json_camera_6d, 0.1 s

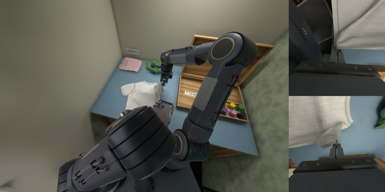R 141 -89 779, 4 55 83, 27 -81 52, 4. L 99 179 672, 5 55 83, 26 -81 52, 3. Base. Head -15 57. Camera 705, 0 -54 -84
{"right": {"position": [0.141, -0.089, 0.779], "rotation": [-0.963, -0.201, 0.180, 0.267, -0.811, 0.521], "gripper": 0.004}, "left": {"position": [0.099, 0.179, 0.672], "rotation": [-0.964, -0.195, 0.183, 0.263, -0.811, 0.522], "gripper": 0.003}, "base": [0.000, 0.000, 0.000], "head": [-0.261, 0.995]}

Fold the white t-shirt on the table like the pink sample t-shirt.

{"right": {"position": [0.121, -0.092, 0.778], "rotation": [-0.953, -0.140, 0.267, 0.266, -0.810, 0.522], "gripper": 0.001}, "left": {"position": [0.090, 0.174, 0.669], "rotation": [-0.954, -0.138, 0.267, 0.264, -0.811, 0.523], "gripper": 0.002}, "base": [0.000, 0.000, 0.000], "head": [-0.259, 0.995]}
